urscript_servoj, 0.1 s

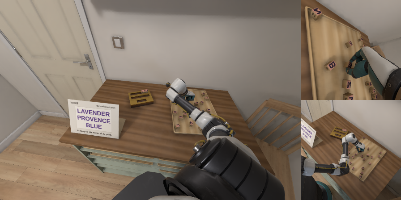R joints 7 51 85 11 -100 74, 334 -640 888, -25 -1 -97, 5 -100 0, 8, tips 15 31 125, 15 64 125, 7 43 68, -10 40 60, -21 39 54. Torso joints 364. Base. Head -40 42. Camera 67 -60 1470, 55 -47 -69, -64 -77 1
servoj([0.1218, 0.8908, 1.4870, 0.2001, -1.7385, 1.2984])
rq_move(233)
set_thumb([0.015, 0.031, 0.125])
set_index([0.015, 0.064, 0.125])
set_middle([0.007, 0.043, 0.068])
set_ring([-0.010, 0.040, 0.060])
set_little([-0.021, 0.039, 0.054])
set_torso([0.364])
set_base([0.000, 0.000, 0.0000])
set_head([-0.6981, 0.7404])

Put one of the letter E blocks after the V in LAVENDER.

servoj([0.1339, 0.9407, 1.5450, 0.2422, -1.8037, 1.2898])
rq_move(255)
set_thumb([0.017, 0.047, 0.119])
set_index([0.018, 0.047, 0.120])
set_middle([0.007, 0.043, 0.066])
set_ring([-0.010, 0.041, 0.058])
set_little([-0.021, 0.039, 0.053])
set_base([0.000, 0.000, -0.0001])
set_head([-0.6953, 0.7387])
